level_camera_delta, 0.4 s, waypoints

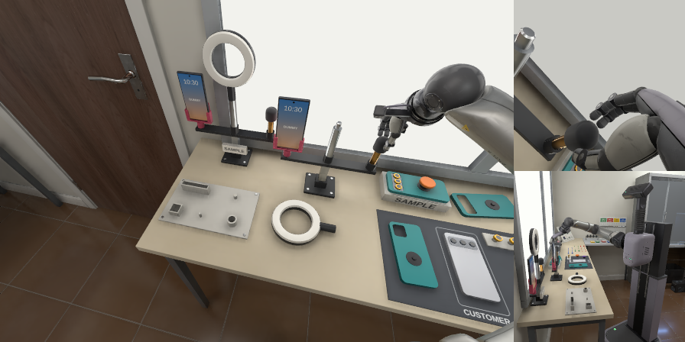R 299 353 417, -1 100 -1, 23 1 97, 37, tips 12 14 104, 20 64 105, 6 64 105, -9 34 55. Base. Head -10 48. Camera 1360, 0 74 67, 100 0 0

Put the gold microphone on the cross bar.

R501485499501500499500t500500500i500500500m500500500r500500501 B500500500 E501500
